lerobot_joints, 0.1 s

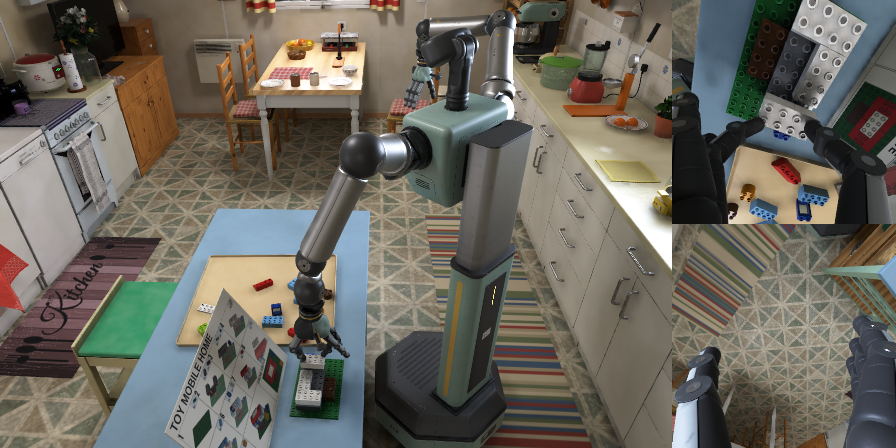R joints -29 138 29 95 -75 40 35, 528 -390 395, 0 0 -100, 0 100 0, 126, tips 0 -75 145, 23 74 147, 0 74 147, -23 74 147. L joints 42 133 -118 108 -19 13 -51, -37 660 93, 0 1 -100, 44 90 1, 40, tips 0 30 145, 23 -86 142, 0 -27 146, -23 -78 145. Torso joints 785. Base. Camera -769 1164 1112, 64 -52 -56, -65 -76 -3
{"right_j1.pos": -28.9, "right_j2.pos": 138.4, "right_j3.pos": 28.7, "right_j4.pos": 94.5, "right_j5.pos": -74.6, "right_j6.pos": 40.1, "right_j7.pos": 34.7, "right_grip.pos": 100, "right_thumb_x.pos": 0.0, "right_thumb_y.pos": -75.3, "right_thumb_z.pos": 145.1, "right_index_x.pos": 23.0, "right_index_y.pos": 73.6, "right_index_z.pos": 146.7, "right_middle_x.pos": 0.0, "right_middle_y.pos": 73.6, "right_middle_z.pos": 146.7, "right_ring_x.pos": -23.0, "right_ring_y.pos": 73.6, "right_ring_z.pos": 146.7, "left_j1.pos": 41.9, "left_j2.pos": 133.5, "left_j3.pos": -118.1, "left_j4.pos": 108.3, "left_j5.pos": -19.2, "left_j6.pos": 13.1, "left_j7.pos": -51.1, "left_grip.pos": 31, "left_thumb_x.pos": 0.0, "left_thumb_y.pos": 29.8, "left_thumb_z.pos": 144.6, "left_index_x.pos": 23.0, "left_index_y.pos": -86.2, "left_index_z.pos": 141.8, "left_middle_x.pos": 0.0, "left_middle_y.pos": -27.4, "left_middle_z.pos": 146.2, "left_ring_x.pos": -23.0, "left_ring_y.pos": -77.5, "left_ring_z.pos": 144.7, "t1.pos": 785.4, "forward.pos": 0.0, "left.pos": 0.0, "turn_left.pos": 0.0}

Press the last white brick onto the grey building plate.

{"right_j1.pos": -28.9, "right_j2.pos": 138.4, "right_j3.pos": 28.7, "right_j4.pos": 94.5, "right_j5.pos": -74.5, "right_j6.pos": 40.1, "right_j7.pos": 34.6, "right_grip.pos": 100, "right_thumb_x.pos": 0.0, "right_thumb_y.pos": -75.3, "right_thumb_z.pos": 145.1, "right_index_x.pos": 23.0, "right_index_y.pos": 73.6, "right_index_z.pos": 146.8, "right_middle_x.pos": 0.0, "right_middle_y.pos": 73.6, "right_middle_z.pos": 146.8, "right_ring_x.pos": -23.0, "right_ring_y.pos": 73.6, "right_ring_z.pos": 146.8, "left_j1.pos": 42.7, "left_j2.pos": 131.9, "left_j3.pos": -119.4, "left_j4.pos": 107.2, "left_j5.pos": -18.7, "left_j6.pos": 12.7, "left_j7.pos": -50.6, "left_grip.pos": 20, "left_thumb_x.pos": 0.0, "left_thumb_y.pos": 20.7, "left_thumb_z.pos": 142.5, "left_index_x.pos": 23.0, "left_index_y.pos": -86.9, "left_index_z.pos": 141.4, "left_middle_x.pos": 0.0, "left_middle_y.pos": -12.5, "left_middle_z.pos": 142.1, "left_ring_x.pos": -23.0, "left_ring_y.pos": -77.6, "left_ring_z.pos": 144.7, "t1.pos": 785.4, "forward.pos": 0.0, "left.pos": 0.1, "turn_left.pos": 0.0}
